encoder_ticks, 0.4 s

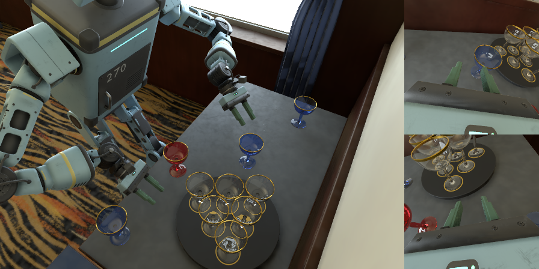R joints 61 65 -95 132 -22 -64 -84, 402 -250 72, 81 10 -57, 12 -99 0, 44. L joints 60 51 -66 122 7 -52 -118, 527 169 149, 80 -29 -52, -33 -94 1, 44. Torso joints 450. Base. Camera 798 -585 920, -36 57 -74, 84 54 0
2743,2788,973,3553,1800,1323,1098,44,2732,2630,1296,3434,2123,1453,708,44,450,0,0,2048

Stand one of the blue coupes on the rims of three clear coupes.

2644,2795,978,3590,1731,1133,1210,44,2678,2697,1344,3372,2072,1490,797,44,450,0,0,2048
